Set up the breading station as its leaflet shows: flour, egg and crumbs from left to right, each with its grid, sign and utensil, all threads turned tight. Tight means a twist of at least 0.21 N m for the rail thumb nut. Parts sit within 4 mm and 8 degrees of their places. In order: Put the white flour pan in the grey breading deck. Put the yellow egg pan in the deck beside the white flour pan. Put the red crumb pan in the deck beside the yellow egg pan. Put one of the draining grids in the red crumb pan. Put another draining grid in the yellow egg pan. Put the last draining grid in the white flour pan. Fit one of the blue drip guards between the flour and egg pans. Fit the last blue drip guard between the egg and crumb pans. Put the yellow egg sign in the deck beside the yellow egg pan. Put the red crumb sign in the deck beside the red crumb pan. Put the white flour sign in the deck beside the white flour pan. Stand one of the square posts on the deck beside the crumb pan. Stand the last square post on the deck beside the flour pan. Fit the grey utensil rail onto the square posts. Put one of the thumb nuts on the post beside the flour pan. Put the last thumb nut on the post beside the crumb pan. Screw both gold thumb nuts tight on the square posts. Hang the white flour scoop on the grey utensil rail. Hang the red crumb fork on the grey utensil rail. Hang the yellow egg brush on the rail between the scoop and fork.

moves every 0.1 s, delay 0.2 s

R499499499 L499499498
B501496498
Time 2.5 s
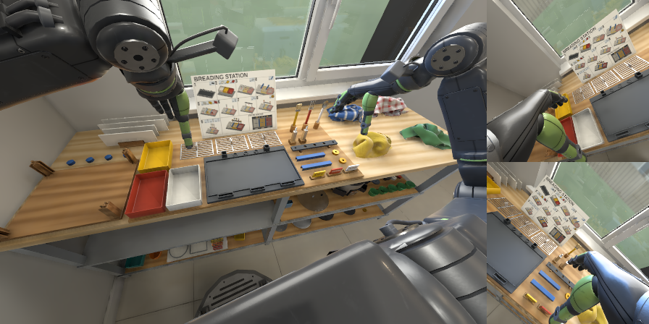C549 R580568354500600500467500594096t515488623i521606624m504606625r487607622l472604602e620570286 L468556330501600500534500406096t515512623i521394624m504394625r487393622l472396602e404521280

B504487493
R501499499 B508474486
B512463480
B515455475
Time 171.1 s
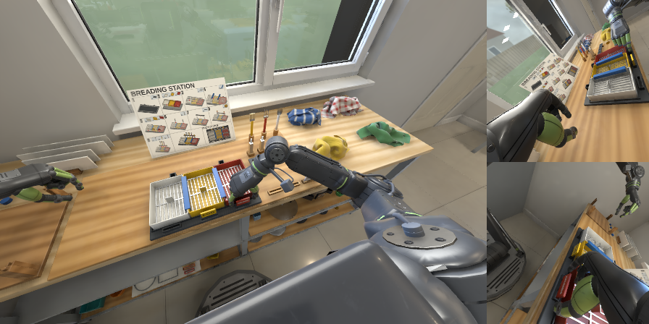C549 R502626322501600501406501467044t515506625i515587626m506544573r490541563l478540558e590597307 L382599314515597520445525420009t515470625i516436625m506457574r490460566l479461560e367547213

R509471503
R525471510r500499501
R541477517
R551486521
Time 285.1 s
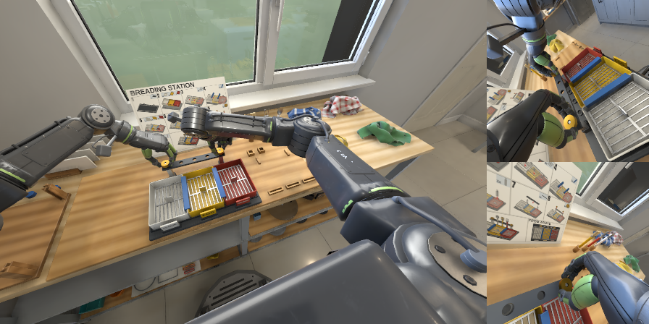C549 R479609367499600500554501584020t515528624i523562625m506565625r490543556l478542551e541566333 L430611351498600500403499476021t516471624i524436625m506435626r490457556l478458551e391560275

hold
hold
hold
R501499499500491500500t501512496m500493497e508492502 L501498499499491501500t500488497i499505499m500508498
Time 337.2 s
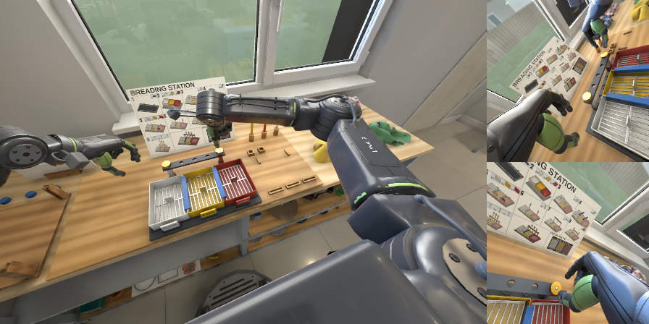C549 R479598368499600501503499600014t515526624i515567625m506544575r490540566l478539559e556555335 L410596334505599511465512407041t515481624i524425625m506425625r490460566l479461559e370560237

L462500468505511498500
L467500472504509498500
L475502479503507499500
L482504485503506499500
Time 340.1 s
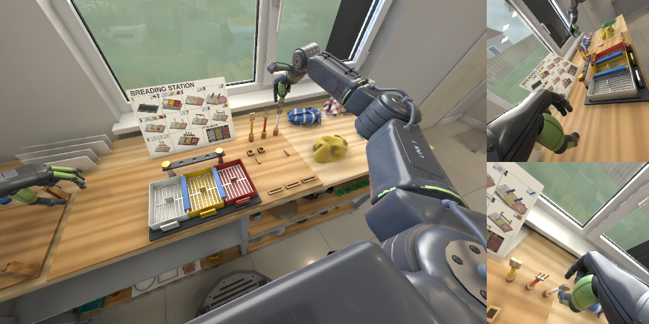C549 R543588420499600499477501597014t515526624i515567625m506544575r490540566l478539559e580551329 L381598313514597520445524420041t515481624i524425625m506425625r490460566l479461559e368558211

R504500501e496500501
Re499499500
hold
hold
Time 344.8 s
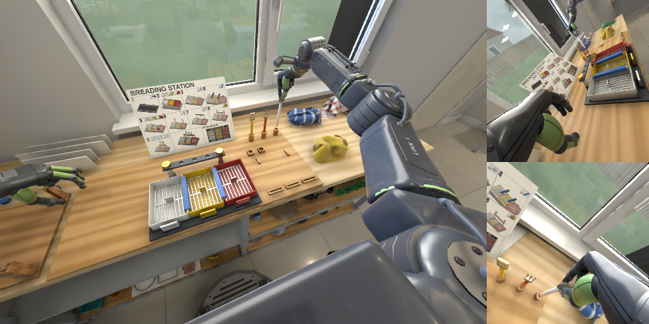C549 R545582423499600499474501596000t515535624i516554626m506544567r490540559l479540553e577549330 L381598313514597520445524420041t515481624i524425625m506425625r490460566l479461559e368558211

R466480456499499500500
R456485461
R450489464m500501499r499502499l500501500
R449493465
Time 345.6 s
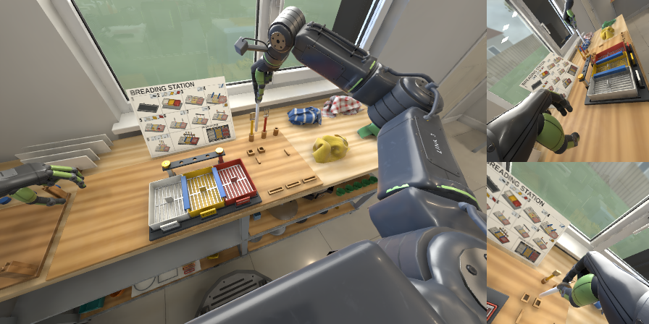C549 R513567390500600500473500596000t515535624i516554626m506545563r490543556l478542551e582542328 L381598313514597520445524420041t515481624i524425625m506425625r490460566l479461559e368558211

R450499464500499500500
R451499465e463492507
R451499464e460491505
R452499465e457492503
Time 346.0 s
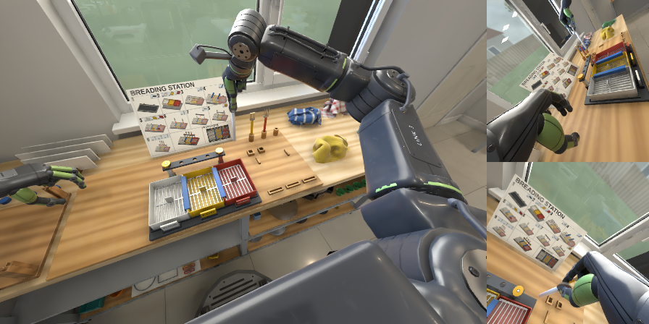C549 R491566375500600500473500596000t515535624i516554626m506545563r490543556l478542551e569540332 L381598313514597520445524420041t515481624i524425625m506425625r490460566l479461559e368558211

R451500468e453494501
R449500474e449493497
R448502483
R451504493
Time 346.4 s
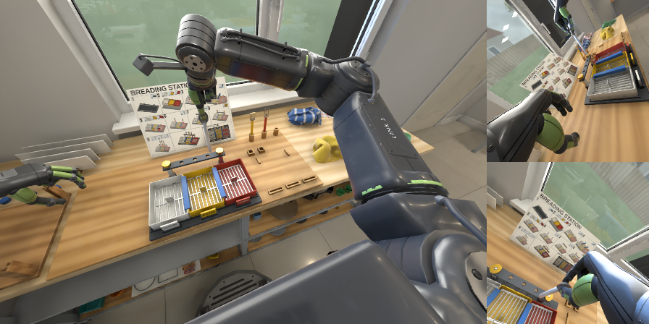C549 R468566361500600501473500596000t515535624i516554626m506545563r490543556l478542551e550536334 L382598313514597520445524420041t515481624i524425625m506425625r490460566l479461559e368558212

R461507499
R474513499
R486513499501500501500
R496506499
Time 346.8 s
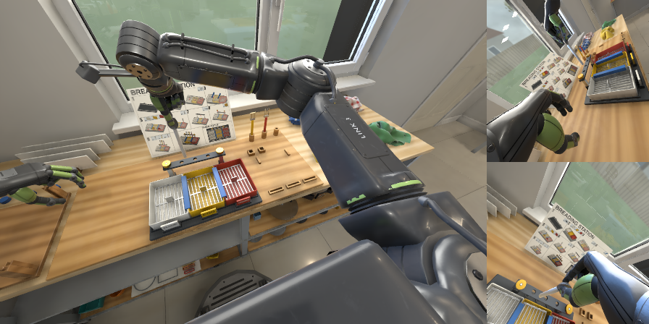C549 R447568357501600500473500596000t515535624i516554626m506545563r490543556l478542551e530535331 L382598313514597520445524420041t515481624i524425625m506425625r490460566l479461559e368558212

hold
hold
hold
hold
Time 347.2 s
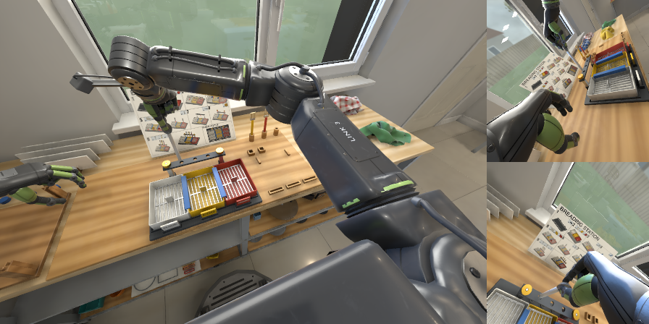C549 R443572357500600501473499596000t515535624i516554626m506545563r490543556l478542551e526537330 L382597313514597520445524420041t515481624i524425625m506425625r490460566l479461559e368558212

hold
R502499500
R503499500
hold
hold
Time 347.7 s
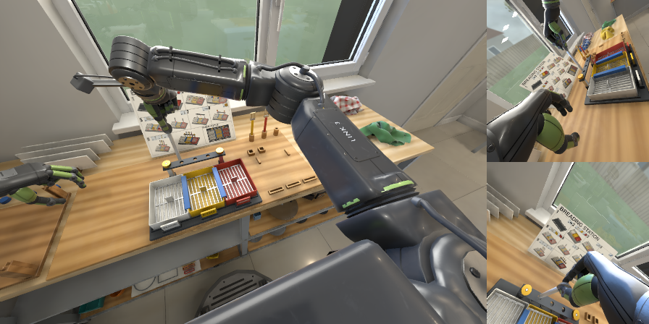C549 R443572357500600501473499596000t515535624i516554626m506545563r490543556l478542551e526537330 L382597313514597520445524420041t515481624i524425625m506425625r490460566l479461559e368558212

hold
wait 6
R502500497501499500500
R503501496502498501500
R503502496
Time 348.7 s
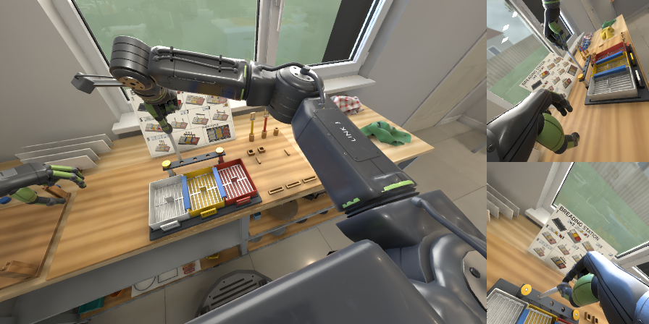C549 R443572357500600501473499596000t515535624i516554626m506545563r490543556l478542551e527537330 L382597313514597520445524420041t515481624i524425625m506425625r490460566l479461559e368558212

R503502497501499500500
R502503498
R501504499
R501504499
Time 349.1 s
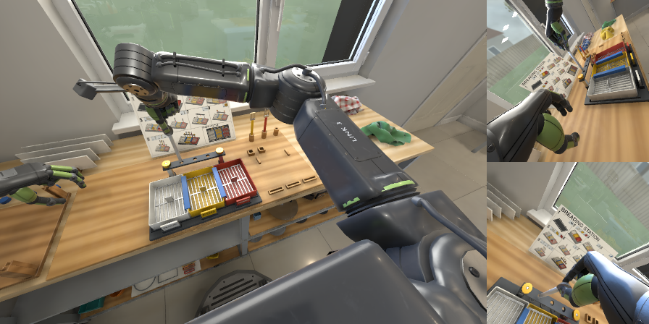C549 R444573356500600503470497595000t515535624i516554626m506545563r490543556l478542551e528538331 L382597313514597520445524420041t515481624i524425625m506425625r490460566l479461559e368558212

R501504499
R502504499
R502504499
R501504499
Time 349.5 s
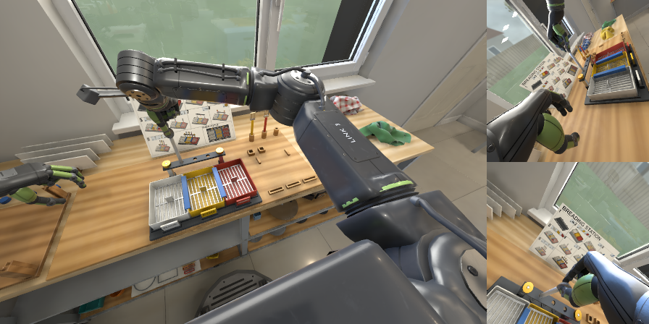C549 R444576356500600503471497596000t515535624i516554626m506545563r490543556l478542551e528539331 L382597313514597520445524420041t515481624i524425625m506425625r490460566l479461559e368558212

R501504499
R501504499
R502505500
R502505500
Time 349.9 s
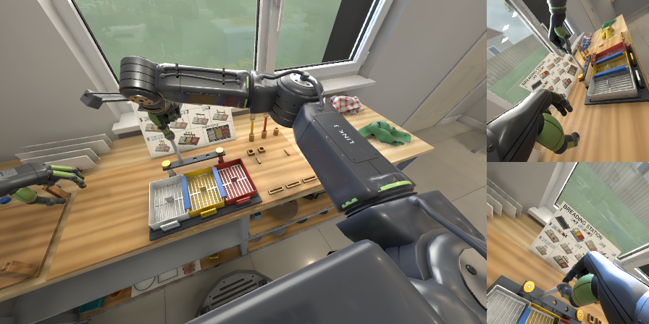C549 R444578356500600503470497595000t515535624i516554626m506545563r490543556l478542551e528541331 L382597313514597520445524420041t515481624i524425625m506425625r490460566l479461559e368558212

R502504499
R502504499e500500500
R501504499e500500500
R501503499e500502500
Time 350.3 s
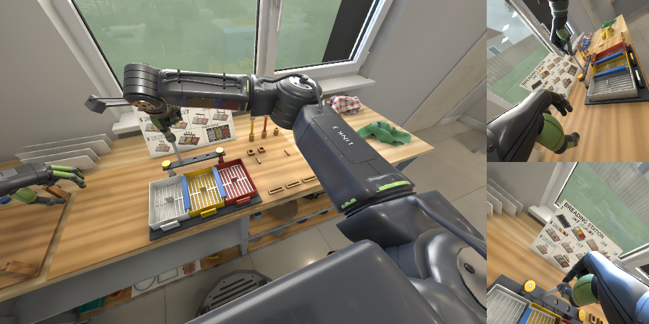C549 R444581356500600503471497596000t515535624i516554626m506545563r490543556l478542551e528542332 L382597313514597520445524420041t515481624i524425625m506425625r490460566l479461559e368558212

R501504499e499504500
R501505499e500504500
R501504499e500503500
R502504499e500503500
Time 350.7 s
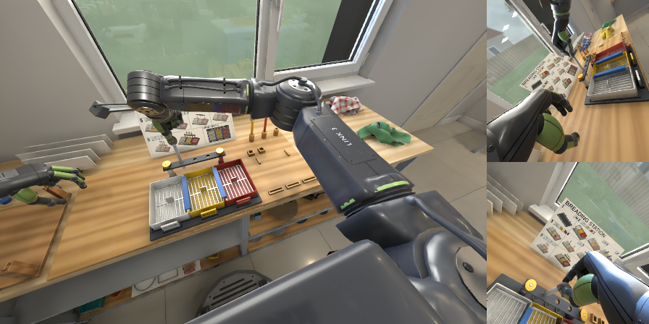C549 R444584356500600503471497596000t515535624i516554626m506545563r490543556l478542551e529544332 L382598313514597520445524420041t515481624i524425625m506425625r490460566l479461559e368558212

R502504500e500503500
R501504499e498502499
R501504499 Le500501501
R502504499
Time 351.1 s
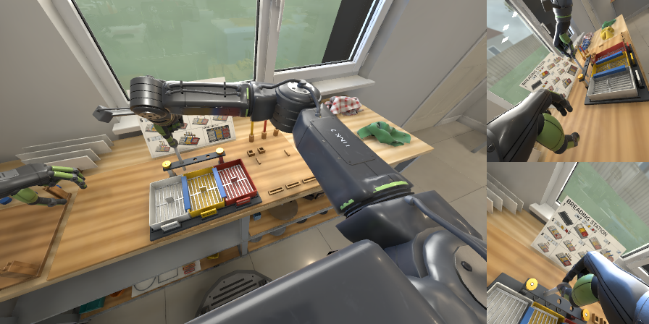C549 R444586356500600503471497596000t515535624i516554626m506545563r490543556l478542551e529545332 L382598313514597520445524420041t515481624i524425625m506425625r490460566l479461559e368558212

R502503500
R502506500
R501504499
R501504499
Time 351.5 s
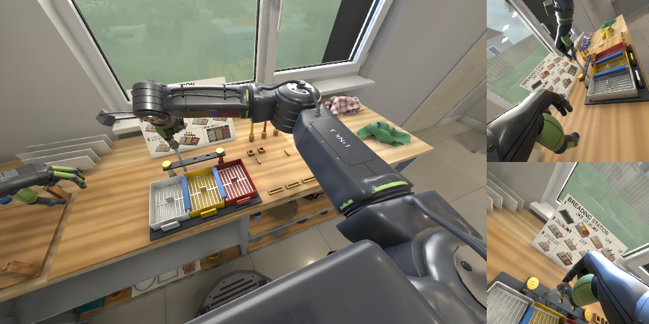C549 R444588356500600503471497596000t515535624i516554626m506545563r490543556l478542551e529545332 L382598313514597520445524420041t515481624i524425625m506425625r490460566l479461559e368558212

R501505499
R501505499
R502504499
R502504499
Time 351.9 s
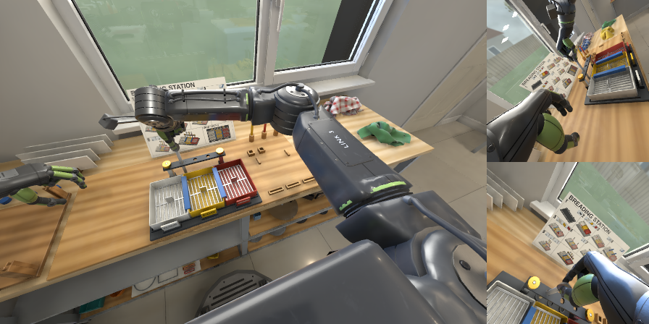C549 R444591356500600503471497596000t515535624i516554626m506545563r490543556l478542551e529546332 L382598313514597520445524420041t515481624i524425625m506425625r490460566l479461559e368558212

R502504499
R501504499
R501504500
R501504500
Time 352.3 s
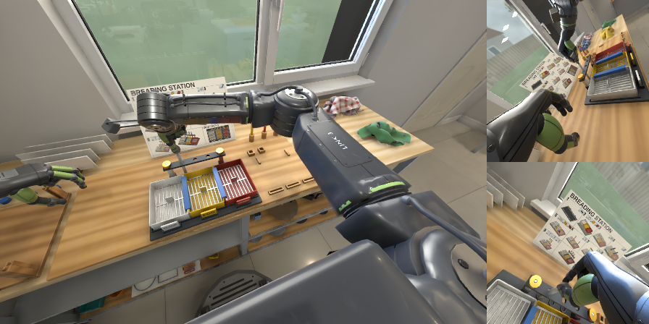C549 R444593356500600503471497596000t515535624i516554626m506545563r490543556l478542551e529548332 L382598313514597520445524420041t515481624i524425625m506425625r490460566l479461559e368558212

R502504499
R502504499
R501503499
R501501500
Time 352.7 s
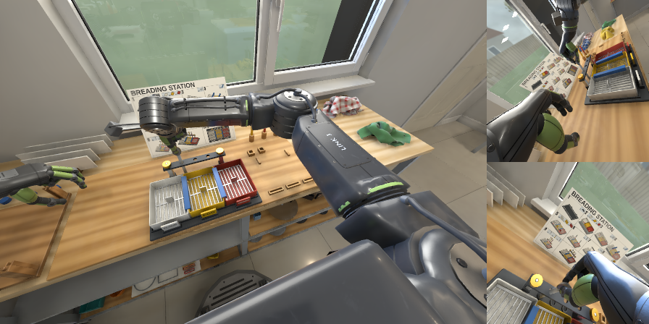C549 R444596356500600503471497596000t515535624i516554626m506545563r490543556l478542551e529549332 L382598313514597520445524420041t515481624i524425625m506425625r490460566l479461559e368558212

hold
R501499499t502509497i501492497
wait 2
R502499500
hold
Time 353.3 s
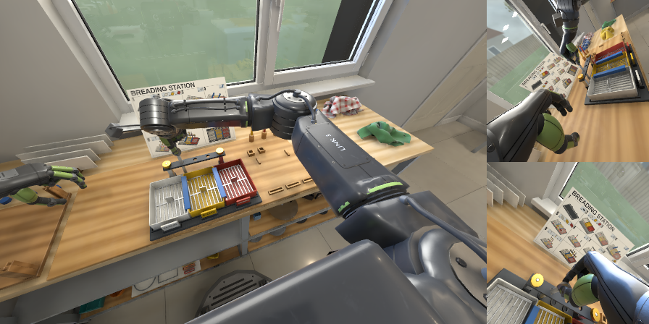C549 R444596356500600503471497596000t515536624i516554626m506545563r490543556l478542551e529550332 L382598313514597520445524420041t515481624i524425625m506425625r490460566l479461559e368558212

hold
Rt501506499i501493498
Rt500502499i500498499
Rt500499500i500501500
Rt500497500i499503500
Rt500495500i499505500
Rt500491500i499512499m500499505r500498504l501498502
Rt500495500i499510500m500499504r500499504l500499503
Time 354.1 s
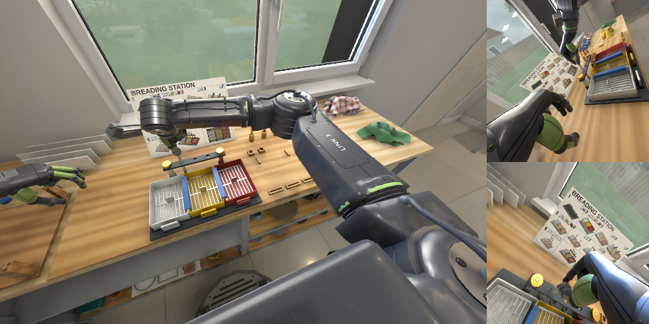C549 R444596356500600503471497596002t515534624i516556626m506545563r490543556l478542551e529550332 L382598313514597520445524420041t515481624i524425625m506425625r490460566l479461559e368558212

Rm500499507r500498507l500498506
Ri500501500m500501504r500500504
Rm500501504r500500503l500500502
Rm500500502r500500502l501500502
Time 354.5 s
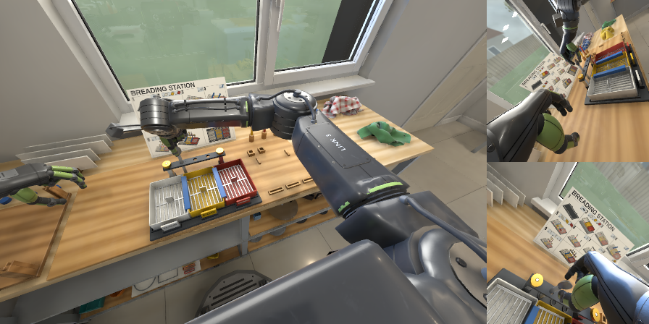C549 R444596356500600503471497596013t515527624i515566625m506544568r490541561l478540555e529550332 L382598313514597520445524420041t515481624i524425625m506425625r490460566l479461559e368558212

Rm500500502r500499503
R501497499m500500502r500500502
R501490499r500500501l500500501
R502482499
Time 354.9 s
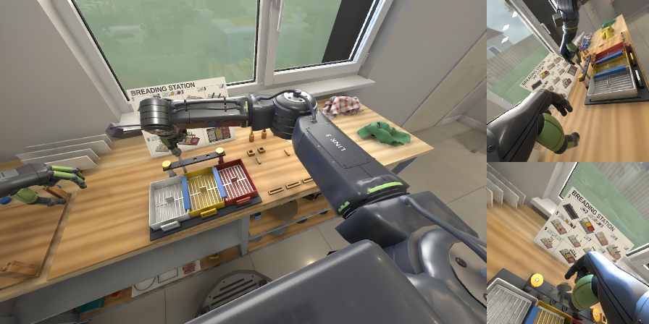C549 R444596356500600503471497596013t515527624i515566625m506544572r490541565l479539558e529550332 L382598313514597520445524420041t515481624i524425625m506425625r490460566l479461559e368558212

R502475498m500499501
R502471498
R504467501500500502500
R510467505499501503500m500500501
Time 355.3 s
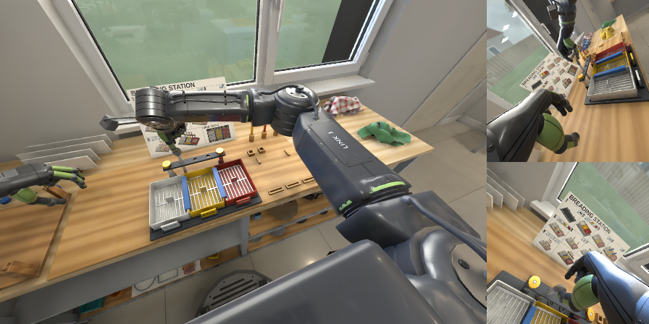C549 R444589356500600503471497596013t515527624i515566625m506544573r490541566l478539559e529547332 L382598313514597520445524420041t515481624i524425625m506425625r490460566l479461559e368558212

R522466514499501504500e522486504
R534467523498500504500e533486505
R544473530498500505500
R548481532498500505500
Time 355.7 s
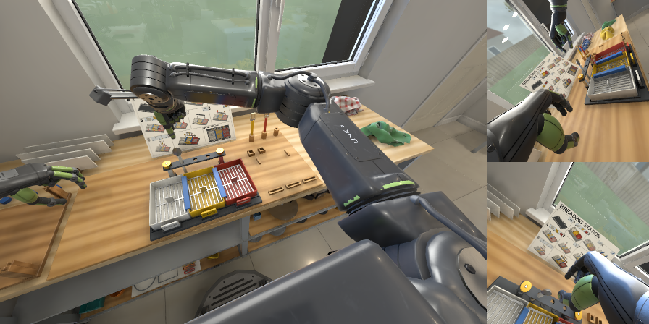C549 R448576359496600502471496596013t515527624i515566625m507543574r490541566l478539559e534541333 L382598313514597520445524420041t515481624i524425625m506425625r490460566l479461559e369558212

R550486533498500505500
R549491533498500505500
R549495534498501505500e541507497
R551497535498501505500e539506495
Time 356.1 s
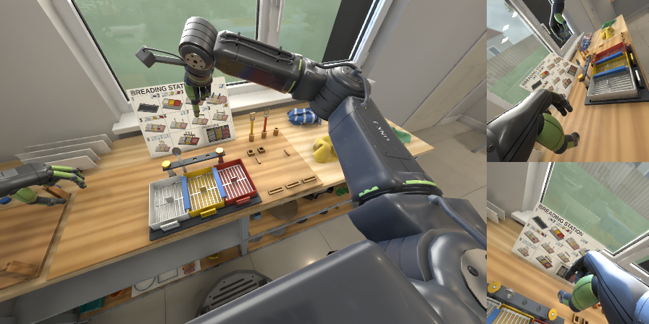C549 R468566372489599500471497596013t515527624i515566625m507543574r490541566l478539559e554540334 L382598313514597520445524420041t515481624i524425625m506425625r490460566l479461559e368558212

R552498535498500505500
R552500535498500505500
R550503534499501505500
R550506534499501505500
